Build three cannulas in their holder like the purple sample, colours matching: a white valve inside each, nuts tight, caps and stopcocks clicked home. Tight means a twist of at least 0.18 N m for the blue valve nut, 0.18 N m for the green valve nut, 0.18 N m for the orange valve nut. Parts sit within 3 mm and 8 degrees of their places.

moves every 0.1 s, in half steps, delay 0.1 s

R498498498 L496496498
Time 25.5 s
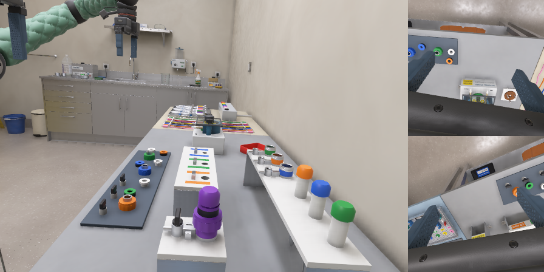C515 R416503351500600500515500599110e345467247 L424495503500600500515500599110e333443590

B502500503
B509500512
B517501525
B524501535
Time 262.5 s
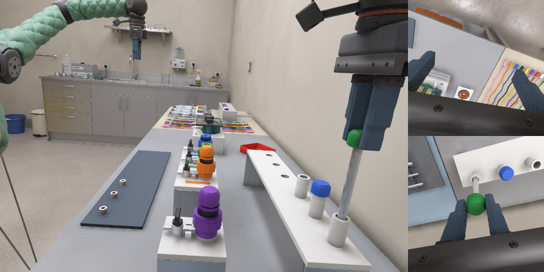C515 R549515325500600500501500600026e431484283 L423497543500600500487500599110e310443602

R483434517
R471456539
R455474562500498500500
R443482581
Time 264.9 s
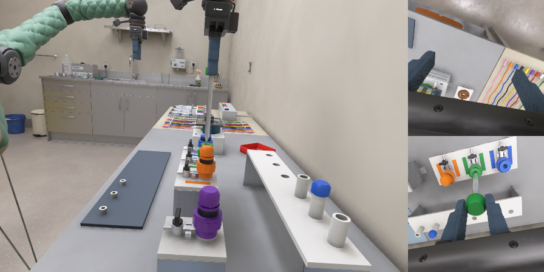C515 R504504391500600500499500600026e433476289 L423497543500600500487500599110e310444602

hold
R497498494
R498498496
hold
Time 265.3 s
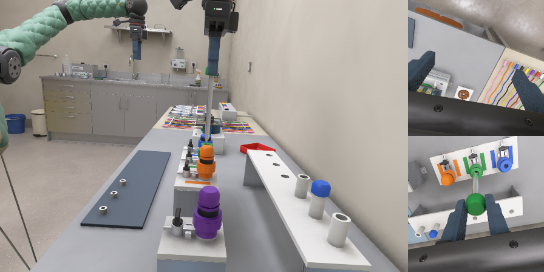C515 R504504391500600500499500600026e433476289 L423497543500600500487500599110e311444602

hold
R498498498
R498500500
R500504500
R500508500
R498510498
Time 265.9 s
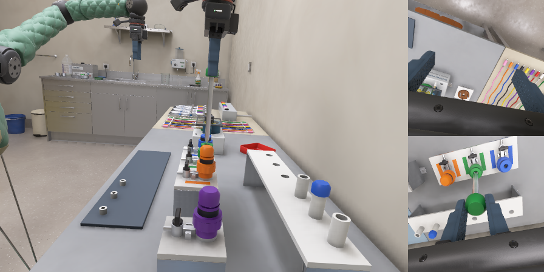C515 R504505391500600500499500600026e433476289 L423497543500600500487500599110e311444602

R498510496
R498508496
R498508498
hold
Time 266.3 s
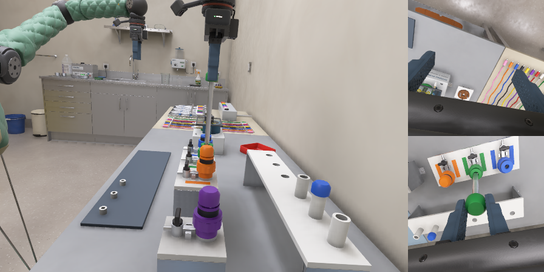C515 R504507391500600500499500600026e433478289 L423497543500600500487500599110e311443602

hold
hold
R498520496
R498544496
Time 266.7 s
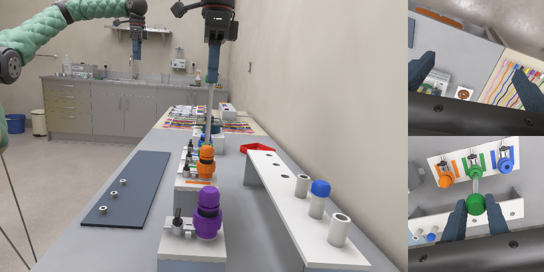C515 R504509391500600500499500600026e433478288 L423497543500600500487500599110e311444602

R498568496
R498576496e506534495
R498584496e508536499
R498584496e508538499
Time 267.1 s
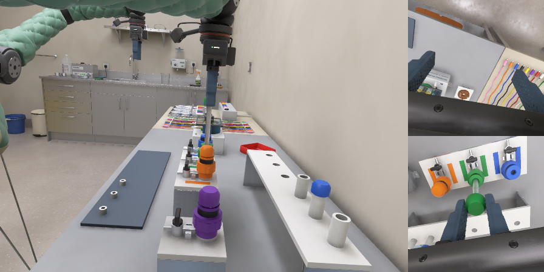C515 R504525391500600500499500600026e434485286 L423497543500600500487500599110e311443602

R496580498e508536501
R498572498
R498556498
R498538496
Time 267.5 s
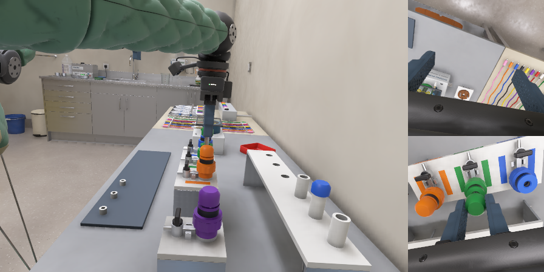C515 R504541391500600500499500600026e434491285 L423497543500600500487500599110e310444602

R498518496
hold
hold
R498498498500500500515
hold
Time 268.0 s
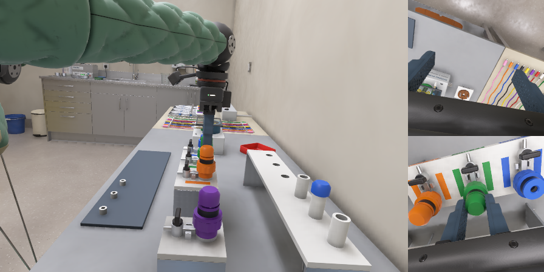C515 R504543390500600500499500600026e434493285 L423497543500600500487500599110e311443602

hold
R498498498
R498486498
R498464498
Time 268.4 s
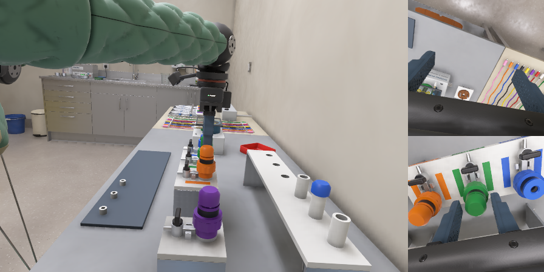C515 R504543391500600500499500600041e434492285 L423497543500600500487500599110e311443602

R507450487
R521454470
R542466448
R556478431e495498494
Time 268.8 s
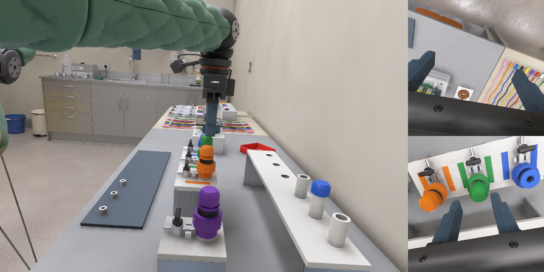C515 R506536388500600500499500600041e433490284 L423497543500600500487500599110e311443602

R567486420e495500494
R571492416e500502500
R571496416
R569498416
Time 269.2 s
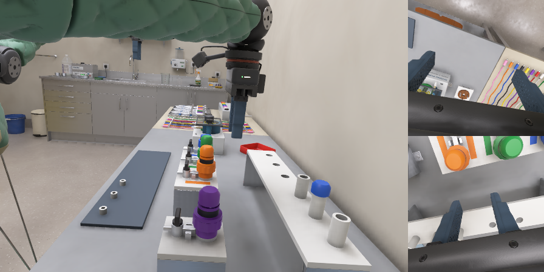C515 R521533371500600500499500600041e431490282 L423497543500600500487500599110e310444602

R569500416
R571502416
R569504420
R564504424
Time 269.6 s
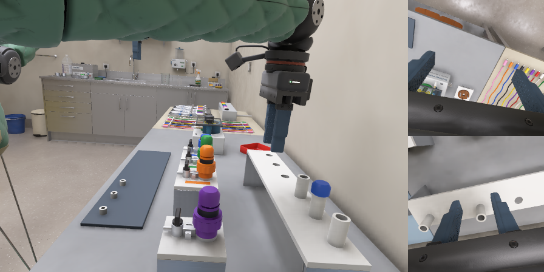C515 R536533353500600500499500600041e432491282 L423497543500600500487500599110e310444602

R555504435e518502525
R540502450
R523500470
hold
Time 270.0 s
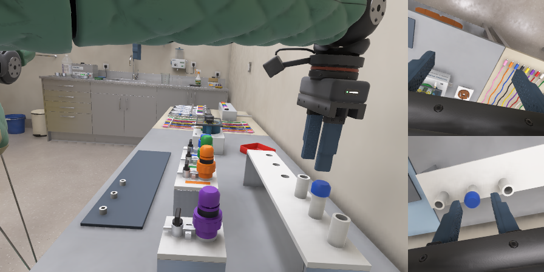C515 R546534342500600500499500600041e433491284 L423497543500600500487500599110e310443602

R500498498
hold
R498498500500502500500
hold
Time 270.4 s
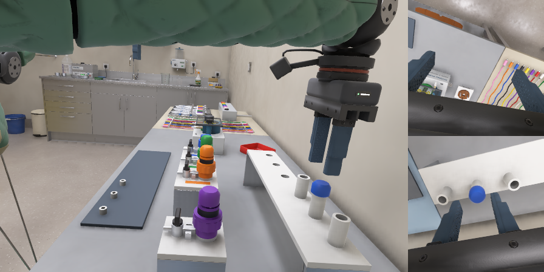C515 R547535340500600500500500600041e434491284 L423497543500600500487500599110e310444602

hold
R502520500
R506542499
R504552498
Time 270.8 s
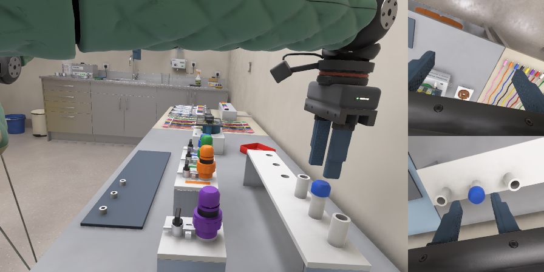C515 R548539341500600500500500600041e434493285 L423497543500600500487500599110e310444602

R502540498
R498524498
hold
hold
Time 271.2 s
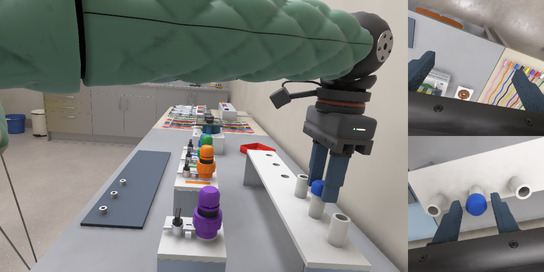C515 R549545340500600500500500600041e434496285 L423497543500600500487500599110e310444602

hold
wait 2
R498498500
hold
R498496500
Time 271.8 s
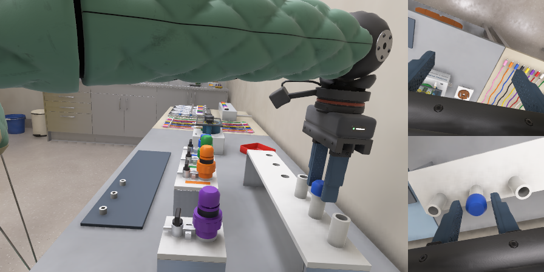C515 R549545341500600500500500600041e434496285 L423497543500600500487500599110e310444602

R498496500
hold
hold
R498498500500500500460
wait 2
R498496498
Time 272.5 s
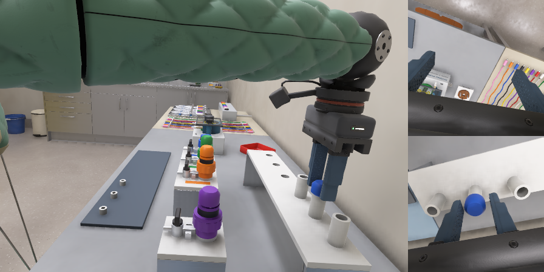C515 R549545341500600500500500600027e435496285 L423497543500600500487500599110e310444602

hold
hold
R498482498
R498456498
R498424500
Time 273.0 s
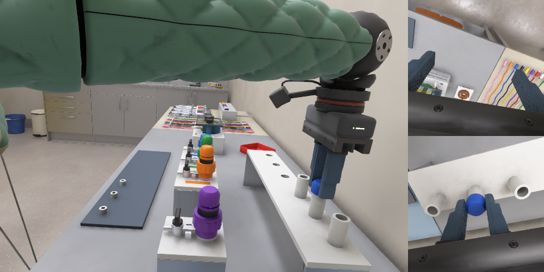C515 R549543341500600500500500600026e435495285 L423497543500600500487500599110e310444602

R496400500
R496388500e513454529
R498378500
R498386500
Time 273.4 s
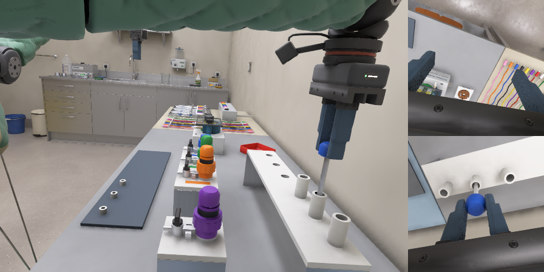C515 R549523341500600500500500600026e435485288 L423497543500600500487500599110e310443602

R498402498
R491424511
R477450530
R459472556
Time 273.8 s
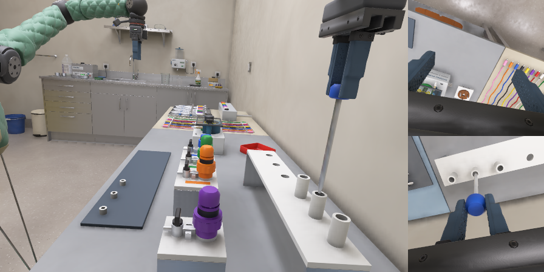C515 R548506342500600500500500600026e435479291 L423497543500600500487500599110e310443602

R445480579
R438484592e505492514
R434488596e507492515
R432492598e510494519
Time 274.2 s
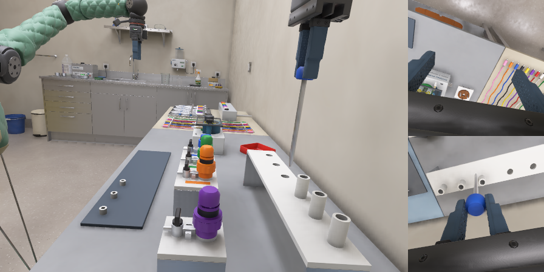C515 R537501359500600500500500600026e434476290 L423497543500600500487500599110e310444602

R434496596e514498523
R436498596e516500527
R436498598e519496532
R436500596
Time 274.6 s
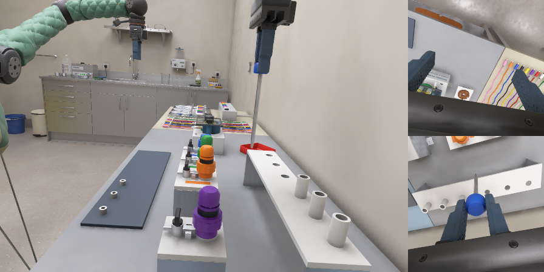C515 R525501377500600500500500600026e435475292 L423497543500600500487500599110e310443602

R434500594
R434500594
R438502592
R446506577e522498540
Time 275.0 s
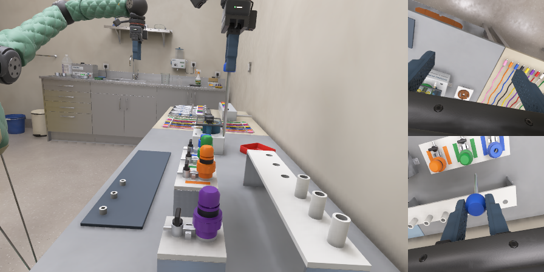C515 R510502400500600500500500600026e439474300 L423497543500600500487500599110e310443602

R461510556e517498533
R478508528
R489504511 L498496496
hold
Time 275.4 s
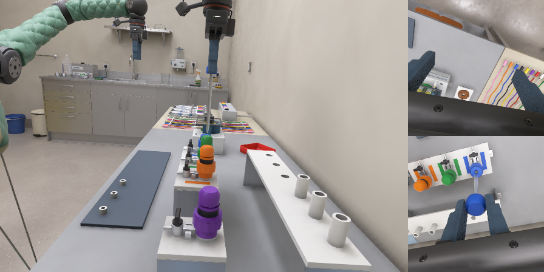C515 R504504411500600500500500600026e441473303 L423497543500600500487500599110e311443602

hold
hold
hold
hold
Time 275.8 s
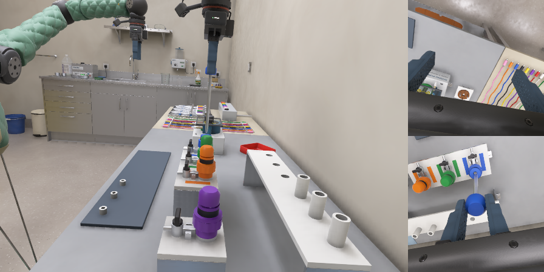C515 R504504411500600500500500600026e441473303 L423497543500600500487500599110e310443602

R498500496
R497502494
R497506494
R498508496
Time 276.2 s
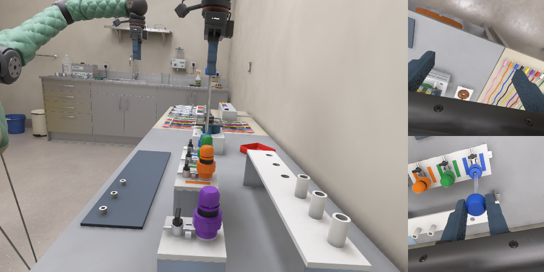C515 R504504411500600500500500600026e441474303 L423497543500600500487500599110e311443602

R498510498
R498508498
R498508498
R496506498
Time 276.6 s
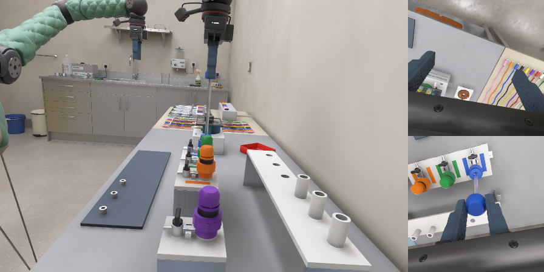C515 R504507411500600500500500600026e441474303 L423497543500600500487500599110e311443602

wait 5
R498496496
hold
hold
hold
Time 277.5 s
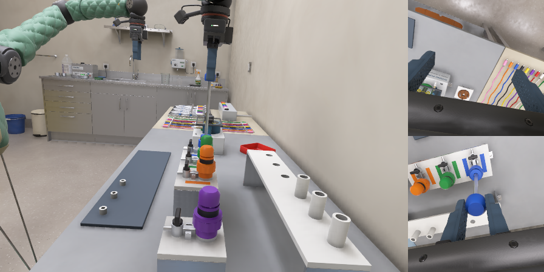C515 R503508411500600500500500600026e441475302 L423497543500600500487500599110e311443602

R498520496
R498544496
R500568498
R500578498e508534499
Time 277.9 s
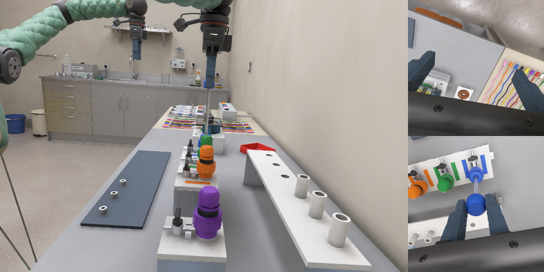C515 R503516411500600500500500600026e442479301 L423497543500600500487500599110e311443602

R498584498
R496582496
R498582496
R498572498
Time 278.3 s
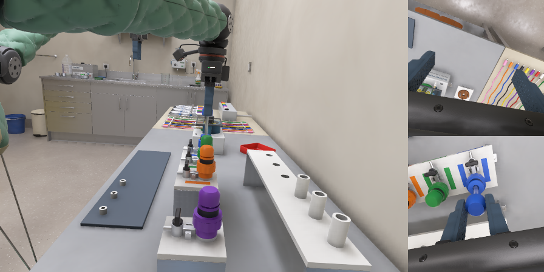C515 R503534410500600500500500600026e442486300 L423497543500600500487500599110e310443602

R498558500
R498538500
R498518498
hold
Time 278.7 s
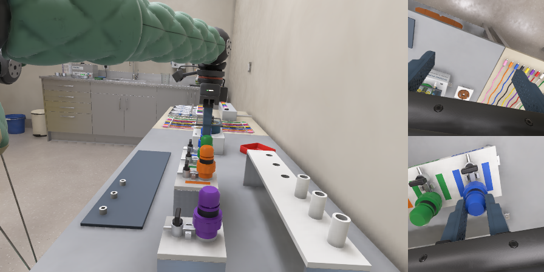C515 R503543411500600500500500600026e443491299 L423497543500600500487500599110e310443602

hold
hold
R498498498500498500529
hold
hold
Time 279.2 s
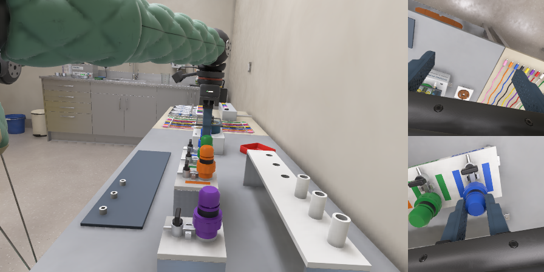C515 R503543411500600500499500600026e443491299 L423497543500600500487500599110e311443602

hold
hold
hold
R498492496
R498472496
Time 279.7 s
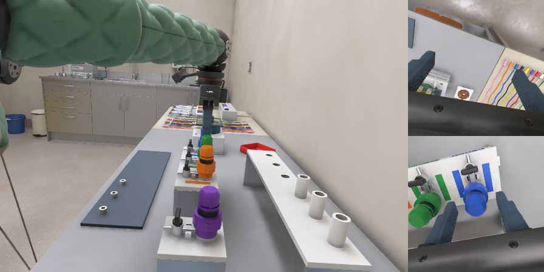C515 R503543411500600500499500600055e443491299 L423497543500600500487500599110e310443602

R494448497e501476508
R472426498
R448416499
R430418498
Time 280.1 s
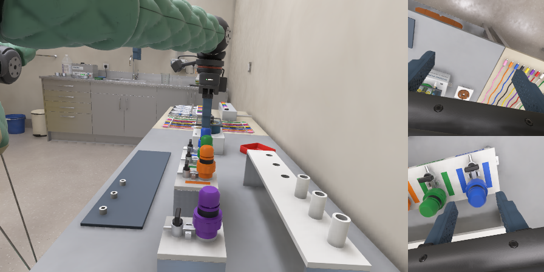C515 R500532411500600500499500600055e441485298 L423497543500600500487500599110e310443602

R427424496
R437440495
R456460498e494482497
R476480498
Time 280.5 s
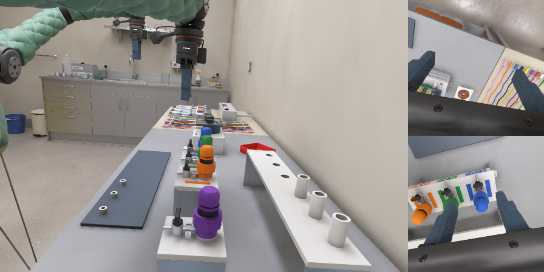C515 R487519411500600500499500600055e438480295 L423497543500600500487500599110e311443602

hold
hold
hold
hold
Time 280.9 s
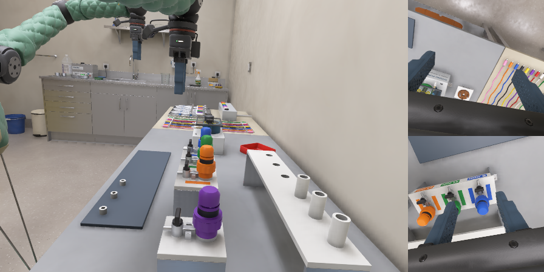C515 R485517411500600500499500600055e437478294 L423497543500600500487500599110e311443602

hold
hold
hold
hold
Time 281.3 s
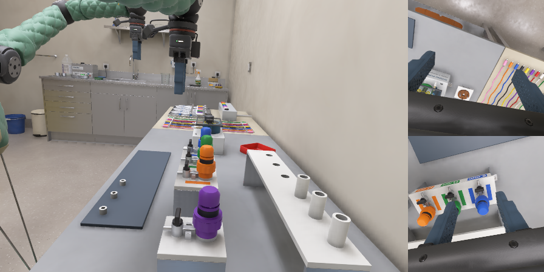C515 R485517411500600500499500600055e437478294 L423497543500600500487500599110e311443602

hold
hold
hold
hold
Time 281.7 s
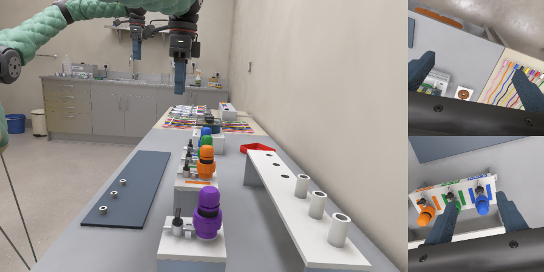C515 R485517411500600500499500600055e437478294 L423497543500600500487500599110e311443602

done
